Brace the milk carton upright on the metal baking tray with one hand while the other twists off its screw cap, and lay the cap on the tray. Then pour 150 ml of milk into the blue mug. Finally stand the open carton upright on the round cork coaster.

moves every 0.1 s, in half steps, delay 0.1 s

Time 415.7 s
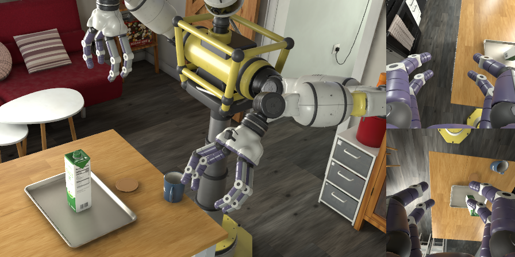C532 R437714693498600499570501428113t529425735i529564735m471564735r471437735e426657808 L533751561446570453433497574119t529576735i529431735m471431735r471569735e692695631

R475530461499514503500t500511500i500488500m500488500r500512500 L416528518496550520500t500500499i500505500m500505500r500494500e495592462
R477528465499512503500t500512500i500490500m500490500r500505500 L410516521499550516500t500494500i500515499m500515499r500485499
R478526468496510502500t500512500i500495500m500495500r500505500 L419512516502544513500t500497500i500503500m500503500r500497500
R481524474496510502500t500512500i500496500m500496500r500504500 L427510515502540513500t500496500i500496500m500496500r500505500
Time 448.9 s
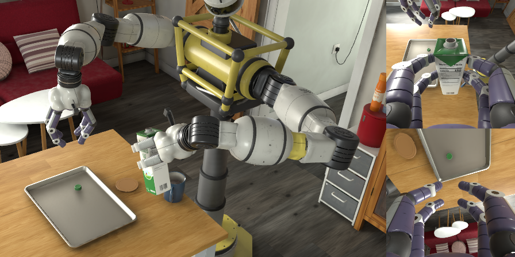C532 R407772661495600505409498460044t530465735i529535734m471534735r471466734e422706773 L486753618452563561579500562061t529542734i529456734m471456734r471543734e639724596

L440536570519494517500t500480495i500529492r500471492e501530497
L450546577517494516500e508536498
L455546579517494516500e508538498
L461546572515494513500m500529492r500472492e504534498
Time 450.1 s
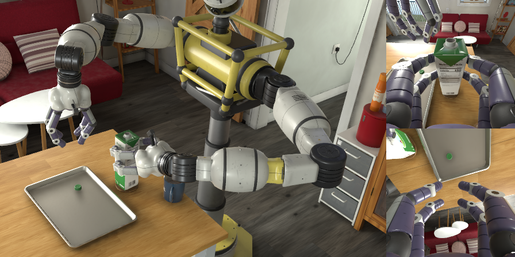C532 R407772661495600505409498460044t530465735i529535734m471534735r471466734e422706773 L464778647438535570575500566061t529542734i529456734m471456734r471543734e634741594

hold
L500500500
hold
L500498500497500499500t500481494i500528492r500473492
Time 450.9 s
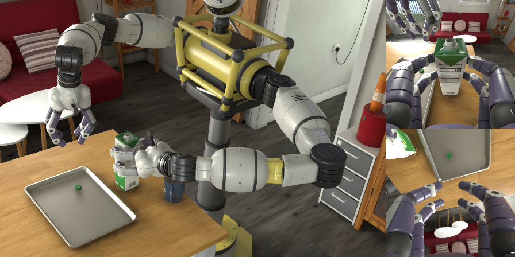C532 R407772661495600505409498460044t530465735i529535734m471534735r471466734e422706773 L464779647438536570575501566061t529542734i529456734m471456734r471543734e633741594

Lt500493498i500510498m500510498r500490498
L500500500t500501500i500499500m500499500r500501500
Lt500503500i500497500m500497500r500503500
Lt500504500i500496500m500496500r500504500
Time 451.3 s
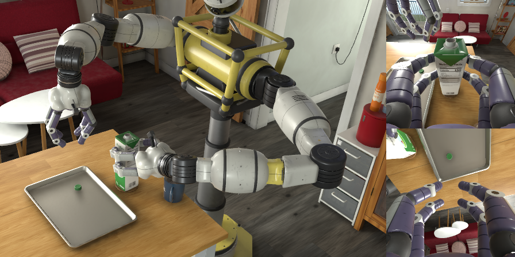C532 R407772661495600505409498460044t530465735i529535734m471534735r471466734e422706773 L464779647438535570575500567065t529544734i529454734m471454734r471545734e634741594

Lt500515500i500486500m500486500r500514500
Lt500518500i500483500m500484500r500517500
Lt500513500i500488500
Lm500494500
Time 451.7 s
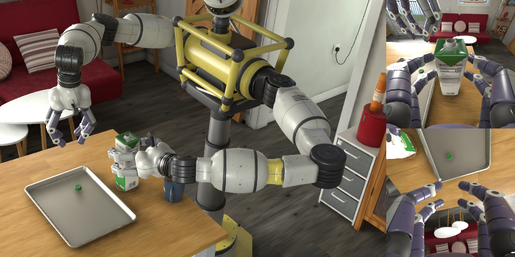C532 R407772661495600505409498460044t530465735i529535734m471534735r471466734e422706773 L464779647438535570575500566095t529560734i529440734m471440734r471559735e634741594

Lr500502500
hold
hold
hold
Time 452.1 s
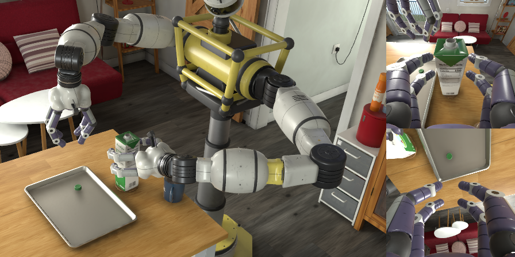C532 R407772661495600505409498460044t530465735i529535734m471534735r471466734e422706773 L464779647438535570575500567099t529562734i529438734m471437734r471563734e634741594

hold
hold
hold
hold
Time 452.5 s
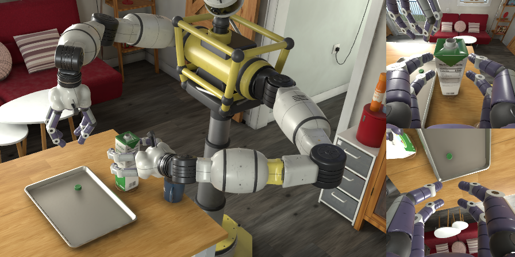C532 R407772661495600505409498460044t530465735i529535734m471534735r471466734e422706773 L464779647438535570575500567099t529562734i529438734m471437734r471563734e634741594

L507498492
L517496481501500502500
L528492467
L538488458
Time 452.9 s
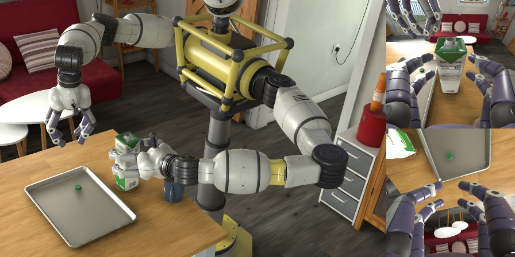C532 R407772661495600505409498460044t530465735i529535734m471534735r471466734e422706773 L466778644437534570575501567099t529562734i529438734m471437734r471563734e635742595

L547484449
L552484442e535492508
L550484441e535488508
L541486452
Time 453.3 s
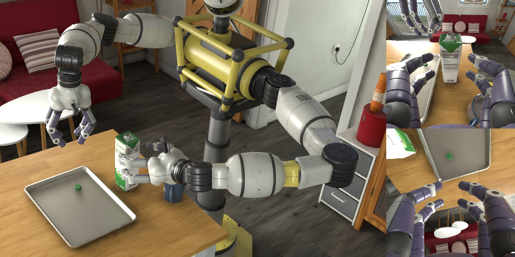C532 R407772661495600505409497460044t530465735i529535734m471534735r471466734e422706773 L476775633437534570574501567099t529562734i529438734m471437734r471563734e644741597

L530492466
L521492474
L511496486
hold
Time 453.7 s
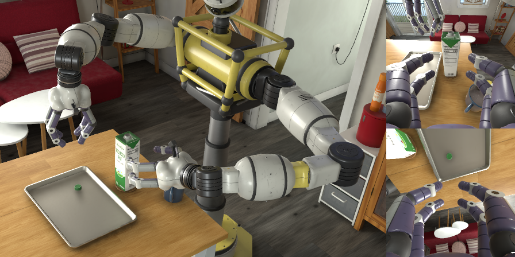C532 R407772661495600505409498460044t530465735i529535734m471534735r471466734e422707773 L483773626437534570574501567099t529562734i529438734m471437734r471563734e649740598

hold
hold
hold
hold
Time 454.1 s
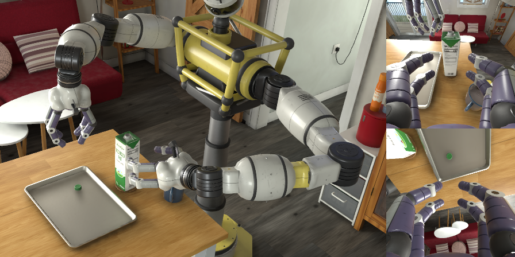C532 R407772661495600505409498460044t530465735i529535734m471534735r471466734e422707773 L483773626437534570575501566099t529562734i529438734m471437734r471563734e649740598

hold
L497500499
hold
hold
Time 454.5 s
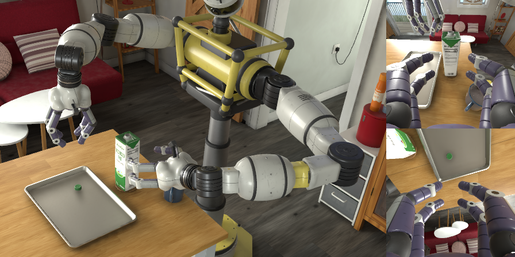C532 R407772661495600505409498460044t530465735i529535734m471534735r471466734e422707773 L482773626437534570575501567099t529562734i529438734m471437734r471563734e649740598

hold
hold
hold
hold
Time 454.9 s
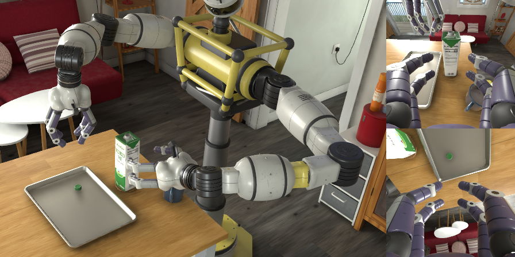C532 R407772661495600505409498460044t530465735i529535734m471534735r471466734e422707773 L482773626437534570575501566099t529562734i529438734m471437734r471563734e649740598

hold
hold
hold
hold
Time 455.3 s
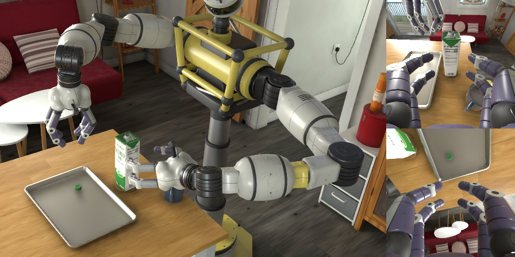C532 R407772661495600505409498460044t530465735i529535734m471534735r471466734e422707773 L482773626437534570575501566099t529562734i529438734m471437734r471563734e649740598

hold
hold
hold
hold
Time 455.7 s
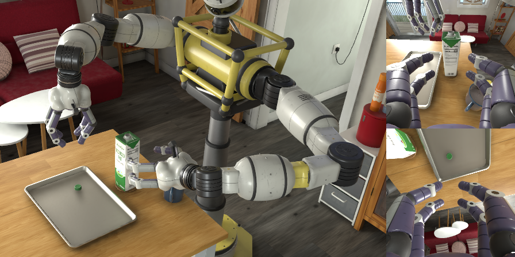C532 R407772661495600505409498460044t530465735i529535734m471534735r471466734e422707773 L482773626437534570575501567099t529562734i529438734m471437734r471563734e649740598

hold
hold
hold
hold
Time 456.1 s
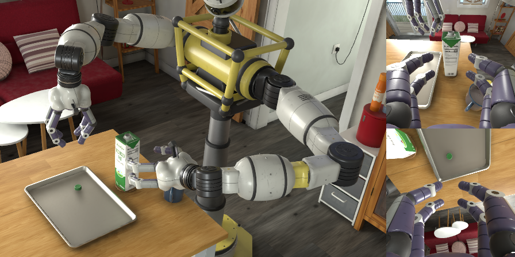C532 R407772661495600505409498460044t530465735i529535734m471534735r471466734e422707773 L482773626437534570575501567099t529562734i529438734m471437734r471563734e649740598

done
